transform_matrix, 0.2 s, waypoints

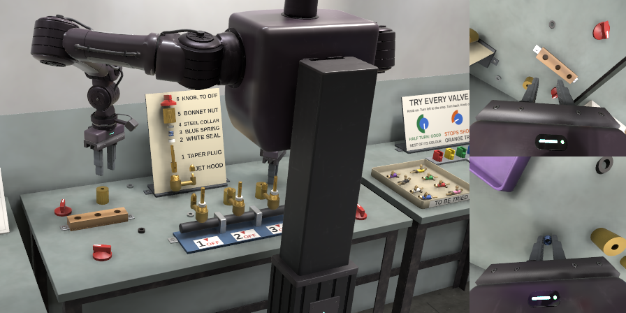R 489 -231 16, 0 0 -100, -70 72 0, 16. L 442 326 155, 0 0 -100, -55 83 0, 37. Base. Camera -1121 741 896, 82 -42 -40, -43 -90 6
right matrix: -0.716 -0.698 -0.003 0.489 -0.698 0.716 -0.002 -0.231 0.003 0.000 -1.000 0.016; gripper: 0.016
left matrix: -0.832 -0.555 0.002 0.442 -0.555 0.832 -0.003 0.326 0.000 -0.003 -1.000 0.155; gripper: 0.037
base: 0.000 0.000 0.000

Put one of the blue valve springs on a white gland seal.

right matrix: -0.716 -0.698 0.004 0.462 -0.698 0.716 -0.001 -0.188 -0.002 -0.003 -1.000 0.067; gripper: 0.013
left matrix: -0.832 -0.555 0.002 0.442 -0.555 0.832 -0.002 0.327 0.000 -0.003 -1.000 0.154
